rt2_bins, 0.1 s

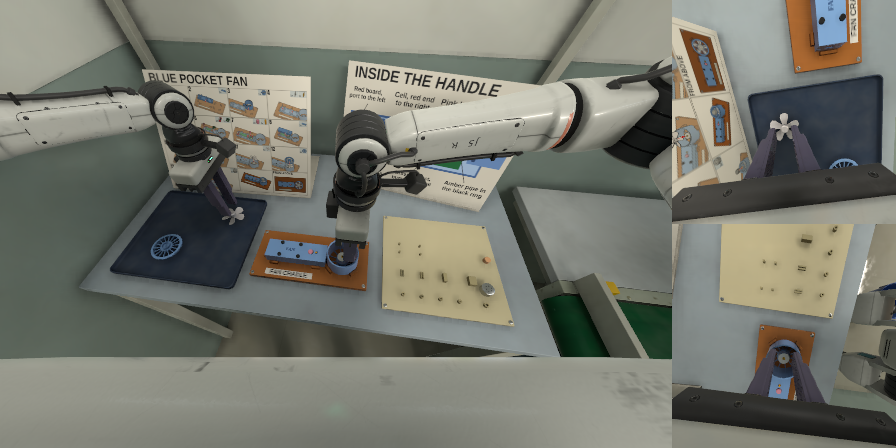R 376 -30 68, 0 0 -100, -99 14 0, 30. L 516 282 43, 0 0 -100, -99 14 0, 28. Base. Head 0 55. Camera 142 1 493, 57 0 -82, 0 -100 0

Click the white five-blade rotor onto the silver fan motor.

0 128 110 130 128 128 128 195 128 128 128 128 128 128 200 128 128 128 128 128
